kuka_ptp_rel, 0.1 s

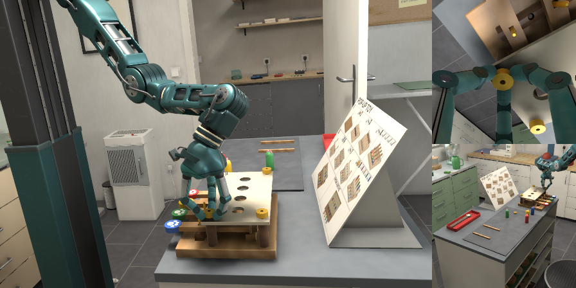R joints 29 35 54 -35 -108 -64, 443 -272 110, 1 0 -100, 87 49 1, 20, tips 0 -19 152, 15 9 152, -15 9 152. Torso joints 827. Base. Camera 612 -959 466, -19 94 -28, 98 17 -10

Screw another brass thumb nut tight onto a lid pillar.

PTP_REL {A1 0.28, A2 0.60, A3 -1.13, A4 1.07, A5 -0.71, A6 2.06}
GRIP(5.0)
SET_thumb({thumb_x 0.0, thumb_y -4.0, thumb_z 1.5})
SET_index({index_x 5.0, index_y 2.5, index_z 2.5})
SET_middle({middle_x -5.0, middle_y 2.5, middle_z 2.5})
